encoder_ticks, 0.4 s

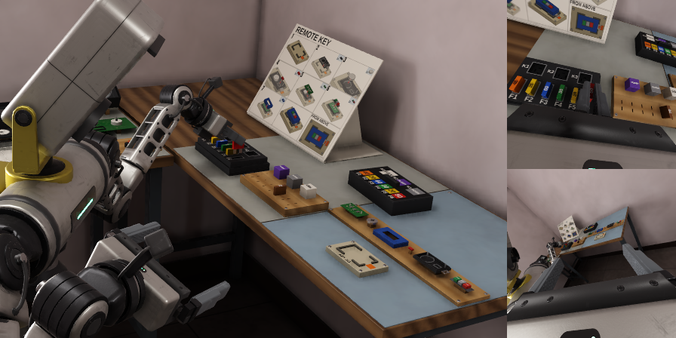R joints 26 48 36 121 -57 89 7, 327 -263 289, 38 91 -15, 83 -41 -37, 110. L joints -11 46 77 93 -132 81 -18, 253 750 83, 65 49 -58, 60 -80 0, 7. Torso joints 221. Base. Camera 502 -1175 792, -10 92 -37, 99 13 7
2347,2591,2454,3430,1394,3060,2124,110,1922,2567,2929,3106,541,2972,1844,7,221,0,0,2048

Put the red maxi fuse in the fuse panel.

2347,2592,2454,3430,1394,3060,2124,110,1921,2558,2925,3109,539,2965,1842,0,221,0,0,2048
